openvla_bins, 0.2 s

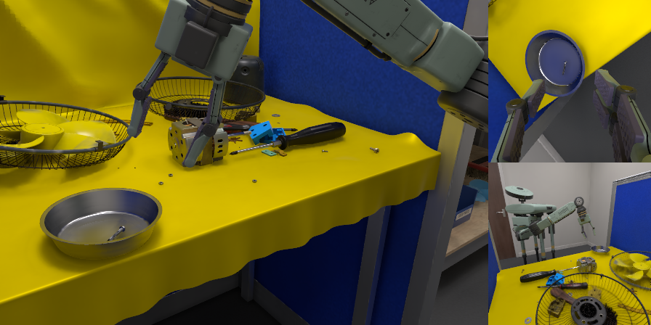R -89 -33 513, -40 82 41, 91 41 8, 60. Camera 307, 3 -93 -38

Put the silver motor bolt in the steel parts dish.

130 127 127 128 128 128 127
